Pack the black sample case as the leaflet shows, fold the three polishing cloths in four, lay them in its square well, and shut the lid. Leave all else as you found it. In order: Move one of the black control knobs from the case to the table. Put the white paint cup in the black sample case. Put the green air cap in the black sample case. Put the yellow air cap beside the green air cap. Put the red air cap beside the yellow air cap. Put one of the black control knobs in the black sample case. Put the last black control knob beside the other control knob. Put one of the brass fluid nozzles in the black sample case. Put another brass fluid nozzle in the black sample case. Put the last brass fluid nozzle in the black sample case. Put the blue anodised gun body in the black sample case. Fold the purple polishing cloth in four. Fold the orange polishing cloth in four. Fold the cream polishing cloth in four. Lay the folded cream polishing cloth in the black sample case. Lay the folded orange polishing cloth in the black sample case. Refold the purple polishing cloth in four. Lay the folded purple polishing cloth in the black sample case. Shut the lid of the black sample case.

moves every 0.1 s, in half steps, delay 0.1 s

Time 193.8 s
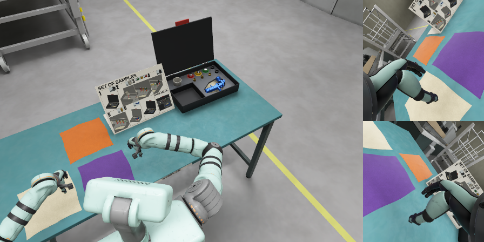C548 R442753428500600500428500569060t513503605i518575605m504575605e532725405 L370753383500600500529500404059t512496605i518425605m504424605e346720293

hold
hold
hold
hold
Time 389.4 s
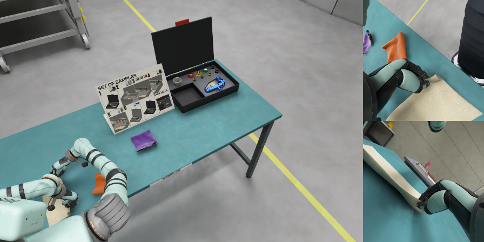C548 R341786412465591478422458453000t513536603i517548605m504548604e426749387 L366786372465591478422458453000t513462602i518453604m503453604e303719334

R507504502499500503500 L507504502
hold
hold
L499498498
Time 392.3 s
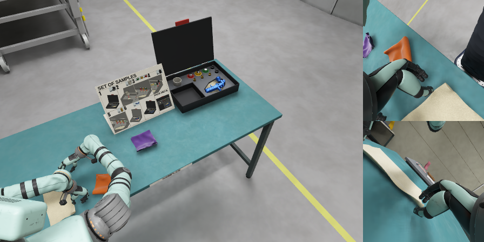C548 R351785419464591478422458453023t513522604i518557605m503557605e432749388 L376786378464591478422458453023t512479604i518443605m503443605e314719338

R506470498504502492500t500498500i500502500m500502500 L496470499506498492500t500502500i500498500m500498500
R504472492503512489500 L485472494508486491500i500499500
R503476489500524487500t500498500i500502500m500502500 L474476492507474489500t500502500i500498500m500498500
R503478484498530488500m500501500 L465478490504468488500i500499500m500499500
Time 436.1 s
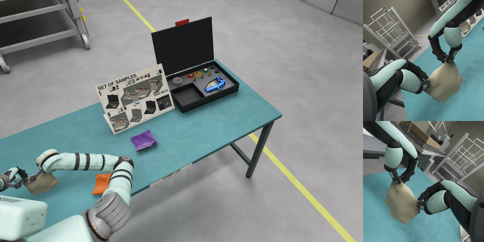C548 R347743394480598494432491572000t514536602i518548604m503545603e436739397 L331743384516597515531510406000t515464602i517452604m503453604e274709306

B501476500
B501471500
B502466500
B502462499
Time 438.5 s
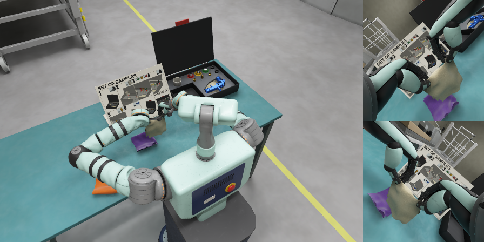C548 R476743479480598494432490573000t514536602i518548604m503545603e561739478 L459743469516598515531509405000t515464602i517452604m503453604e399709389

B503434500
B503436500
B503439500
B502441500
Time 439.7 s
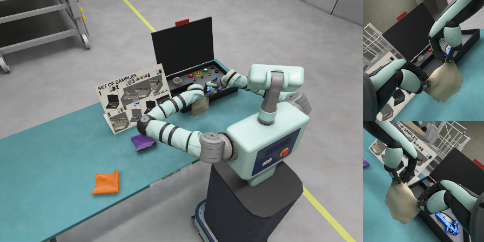C548 R536743518479598494432490573000t514536602i518548604m503545603e623739519 L519743508516598515530509405000t515464602i517452604m503453604e460709429

B501477500
B501482500
B501487500
B500492500
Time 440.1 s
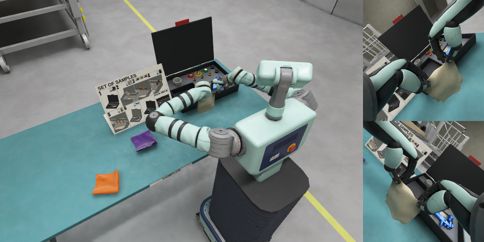C548 R544743523479598494432490573000t514536602i518548604m503545603e632739524 L527743513516598515530509405000t515464602i517452604m503453604e469709435

hold
hold
hold
hold
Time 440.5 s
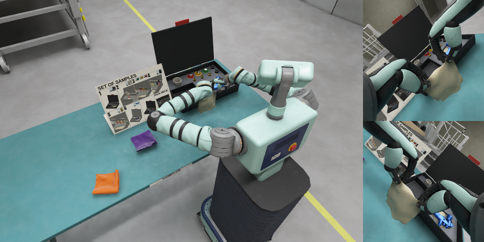C548 R545743524480598494432490573000t514536602i518548604m503545603e633739525 L528743513516598515531510405000t515464602i517452604m503453604e471709436

hold
hold
hold
hold
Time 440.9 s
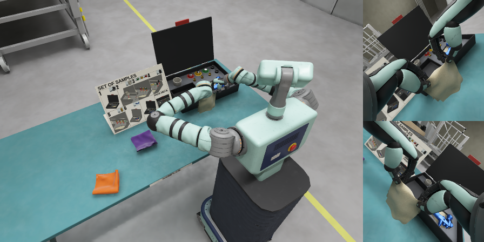C548 R545743524480598494432491573000t514536602i518548604m503545603e633739525 L528743514516598515530509405000t515464602i517452604m503453604e471709436

hold
hold
hold
hold
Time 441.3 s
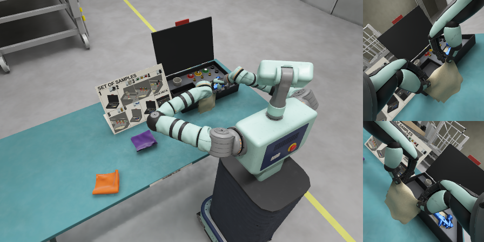C548 R545743524480598494432490573000t514536602i518548604m503545603e633739525 L528743513516598515530510405000t515464602i517452604m503453604e471709436

hold
hold
hold
hold
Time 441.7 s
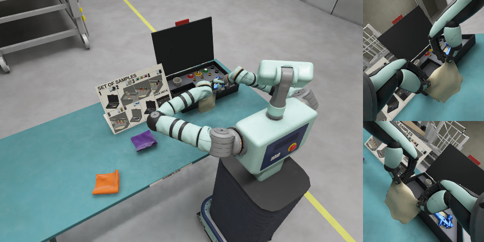C548 R545743524480598494432491573000t514536602i518548604m503545603e633739525 L528743513516598515530510405000t515464602i517452604m503453604e471709436

hold
R486492521 L486492521
R471486545500502500500 L471486545500502500500
R467484553 L465484554
R465484554 L463484554
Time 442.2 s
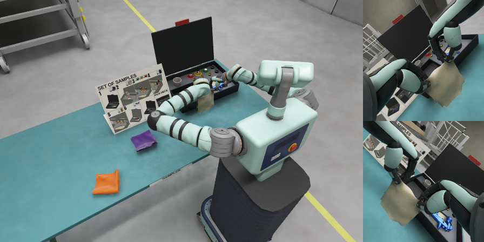C548 R542742529480598494433491573000t514536602i518548604m503545603e631737526 L525742519516598514530509405000t515464602i517452604m503453604e472708437

R466482551501502502500 L465484554502502499500
R468484551503504501500 L466486551
R467490553 L466490551
R468494555 L468494555501500502500
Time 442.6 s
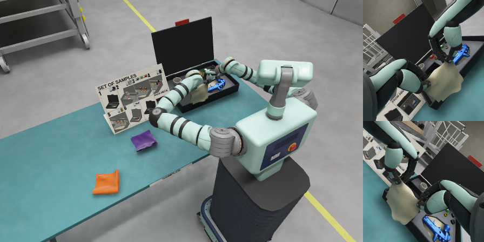C548 R534739541480598494434491574000t514536602i518548604m503545603e625733527 L517739531517597514529509405000t515464602i517452604m503453604e474708441

R468496555501500502500 L466496556
R468498555 L468498555
R468500555 L470500554
R471504552 L468504551
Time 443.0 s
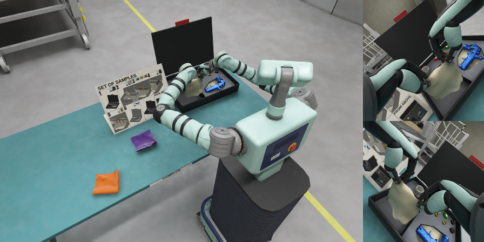C548 R526739553480598494434491574000t514536602i518548604m503545603e618728527 L509739544517598513528508404000t515464602i517452604m503453604e478708447

R475510546 L473510545
R475514540 L477516539
R479518539 L478520537
R480520536 L478522537
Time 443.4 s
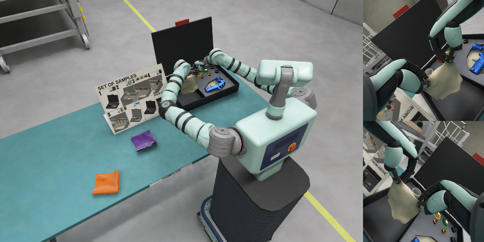C548 R519742564480598493434491574000t514536602i518548604m503545603e611724526 L502742554517598514528508404000t515464602i517452604m503453604e484709454

R481522532 L482522533
R484524528 L484522528
R490524520 L488524521
R494524513 L493524511
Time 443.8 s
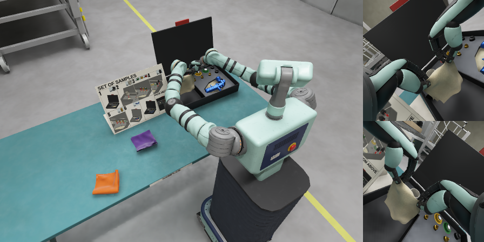C548 R515748572480598494434491574000t514536602i518548604m503545603e604721524 L498748562517598514528509404000t515464602i517452604m503453604e491711460

R496524508 L497524505
R497524505 L499524503
R499520503 L499522503
R500516500 L498518501
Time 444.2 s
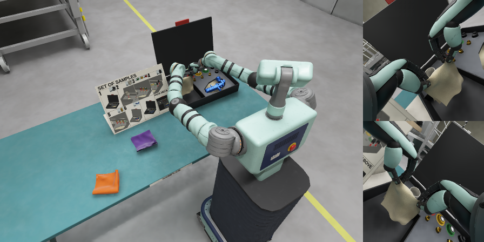C548 R514753575480598494434491574000t514536602i518548604m503545603e602721522 L496753565517598514528509405000t515464602i517452604m503453604e495713462

R500512500 L500510500
R502506499 L501506497
R503500497
hold
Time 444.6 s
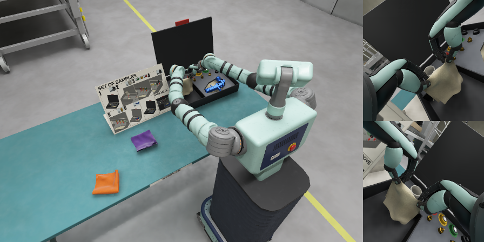C548 R513757576480598494434491574000t514536602i518548604m503545603e600722522 L496757566517598514529509405000t515464602i517452604m503453604e497715463

hold
hold
hold
hold
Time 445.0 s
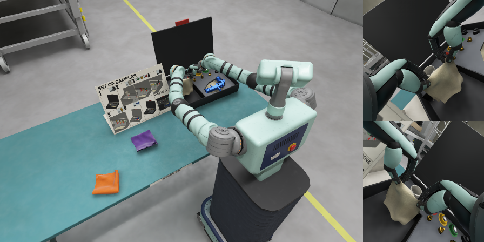C548 R513758576480598494434491574000t514536602i518548604m503545603e600722521 L496758566517598514528509405000t515464602i517452604m503453604e497715463

R504496494
L503494495
hold
L503496495
hold
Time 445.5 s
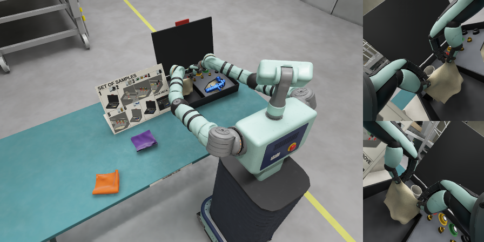C548 R513758575480598494434491575000t514536602i518548604m503545603e601722522 L496758566517598514528509405000t515464602i517452604m503453604e497715463

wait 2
R502496499508500504500 L499498498508500504500
R499498503513500508500 L498498501515500508500
R499500503516500510500 L498500501516500510500
R498500501516500510500 L499500503516500510500
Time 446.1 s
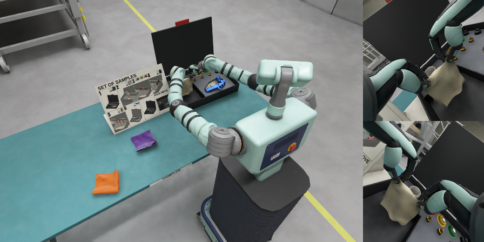C548 R513758576477597499434485574000t514536602i518548604m503545603e602724522 L495758566514597520528515405000t515464602i517452604m503453604e495716461

R500502500516500510500 L500502500515500508500
R501506497515500508500 L501506496515500508500
R504512492 L504512492510500505500e492510490
R506518487503500503500 L506518487
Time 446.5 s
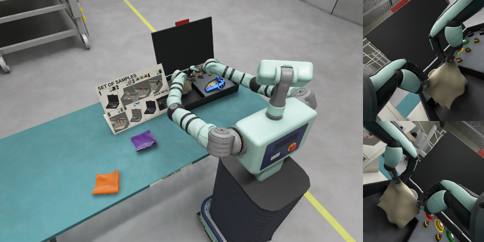C548 R512759577471595510436473572000t514536602i518548604m503545603e606729522 L494759567508595529527526407000t515464602i517452604m503453604e492719458

R509520482 L509520482
R511524477500500500500 L511524477
R515526474495500497500 L515526474497500497500
R516526472492500494500 L518526471492500494500
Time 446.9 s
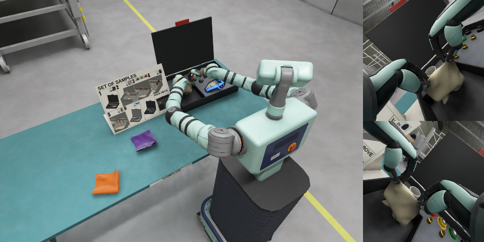C548 R513764574470594512436470571000t514536602i518548604m503545603e609734521 L496765564506594532527529408000t515464602i517452604m503453604e490722455

R517528469490500495500 L517526467490500495500
R518528467490500495500 L518528467490500495500
R518528467490500495500 L520528466490500495500
R519526468490498495500 L518526467490502495500
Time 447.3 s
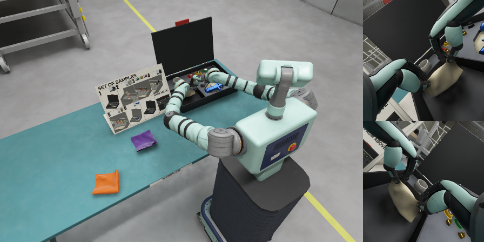C548 R517771568473596506435478573000t514536602i518548604m503545603e613739519 L500771558510596526528522407000t515464602i517452604m503453604e488726452

R519526468489498493500 L517526469490502495500
R517526469489500493500 L518526471489500493500
R515524474490500495500 L515526474489500493500
R512524479490500495500e504504499 L514524479490500495500
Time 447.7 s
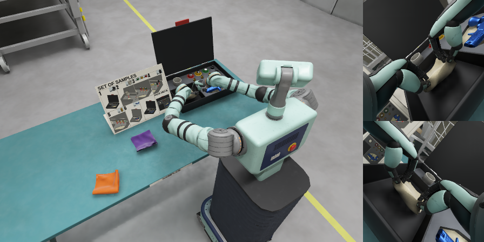C548 R521777561477597499434485574000t514536602i518548604m503545603e616744518 L503777552514597519528515405000t515464602i517452604m503453604e487729449

R511520484490500495500 L511520482491500497500
R511514488492500496500 L510516484492500496500
R507510489495500497500 L507510489495500497500
R504506492i499489496 L504504494497500497500
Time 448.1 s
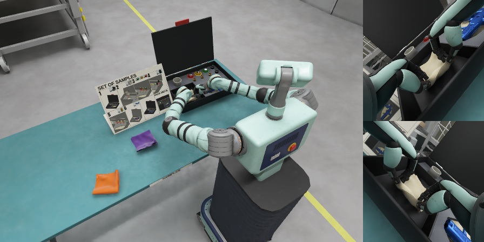C548 R523783557481598491434494575000t514536602i518548604m503545603e617745517 L506784547518598512529506404000t515464602i517452604m503453604e487731448

R503500495497500499500 L503500495
hold
hold
Rt501513495
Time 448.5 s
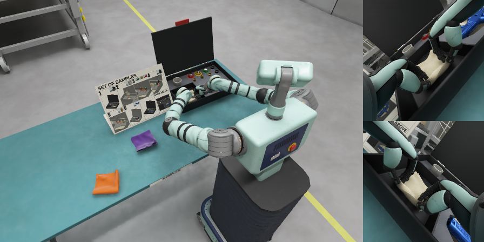C548 R524784556482598490434496575000t514536603i518548605m503545603e617745517 L506785546519598510529505404000t515464602i517452604m503453604e487731448

hold
Rm501497499
L502496499
R500498500t501513494i499488495m500496499 L500496500
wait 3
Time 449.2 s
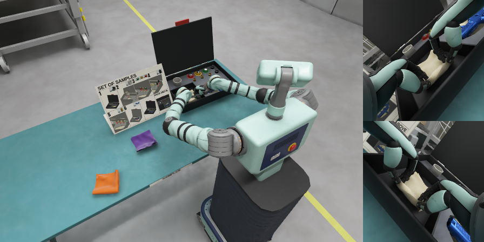C548 R524785556482598490434496575000t513537603i517548605m503545604e617745517 L506785547519598510529505404000t515464602i517452604m503453604e487731448

R503496497495500497500t501512495i500489496 L503498497495500497500
R503496497490500495500t500504498i500494498m501500500 L503498497490500495500
R503498497489500493500t499495501i501500500m501504501 L501498496488500496500t499493498i500507498m500501500
R501496496489500493500t499492501i500502500m500505501 L503498495487500494500t498502501i500501500m500497501
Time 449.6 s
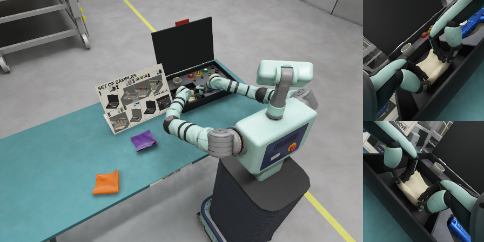C548 R524785556485598485434501575000t514536603i518548605m503545604e616744517 L507785546522597506529499404000t515464602i517452604m503453604e488730449

R503496495489500493500t499489501i500506500m500508501 L503496495487500494500t498509502i500496501m500495502
R504496494487500494500t500493501i500505500m500505500 L504496494487500494500t498510502i500495501m500495501
R504496492487500494500 L504496492487500492500t499508501
R504494492487500492500 L504494492487500492500t500503500i500498500
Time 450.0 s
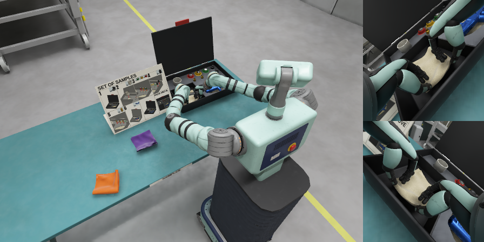C548 R524785555489597477434510575013t513526604i518552605m503552605e613742518 L507785545526596497528489405009t513471604i518449605m503448605e489729452

R504490492484500490500 L506490492485500492500
R506486492485500492500 L506486492485500492500
R506478492492500494500 L504478492
R504468494 L503468495497500499500e495478504
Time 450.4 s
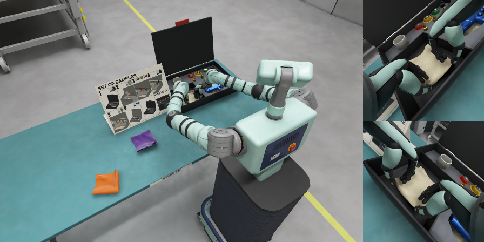C548 R525783553496594465435524573015t513525604i518553605m503553605e610739518 L508783544533593486527476407014t513474604i518447605m503447605e491727454

R503460495 L503460495
R503456495501500502500t500499500i500501500m500501500 L504456494501500502500t500502500i500499500m500499500
R506454492508500506500 L504452492508500506500
R507450489518500509500t500498500i500502500m500502500 L506450487518500509500t500503500i500497500m500497500
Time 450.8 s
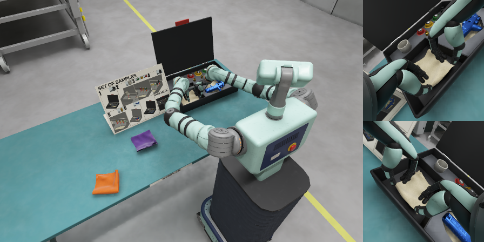C548 R525776553496594466435524573015t513525604i518553605m503553605e610737520 L508776543532594486527476407014t513474604i518447605m503447605e489722454

R510452484521500512500t500498500 L509452482521500512500
R513456477521500512500t500498500i500502500m500502500 L513458477520500510500t500502500
R520470466513500508500 L520468466515502506500i500499500
R526482458505498503500t500498500i500502500m500502500 L526480458508502504500t500501500i500499500m500499500
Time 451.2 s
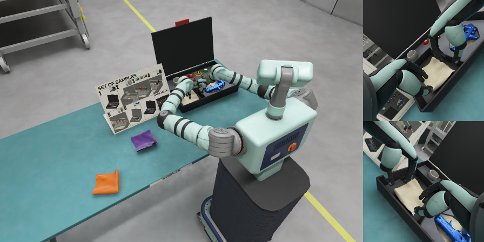C548 R527766550488597480434507575019t513523605i518555605m503555605e618739521 L510766540525597500529493405020t513477604i518444605m503444605e481719447

R530488450503498501500t500499500 L530488452i500499500
R531492448503500501500t500499500 L531494448503500501500t500502500i500498500m500498500
R532494445503500501500t500499500 L532494445503500501500
R534496443503500501500t500498500i500501500m500501500 L534494444503500501500
